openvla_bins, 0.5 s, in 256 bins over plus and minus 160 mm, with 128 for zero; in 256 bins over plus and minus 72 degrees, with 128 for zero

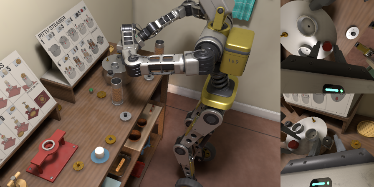R -93 -262 1657, -79 58 20, -30 -65 69, 43. L -70 -175 1567, -1 73 68, 96 19 -20, 44. Base. Camera 1051, 1 -74 -68

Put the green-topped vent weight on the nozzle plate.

131 121 123 128 128 128 100 128 121 121 128 128 128 103 128 128 128
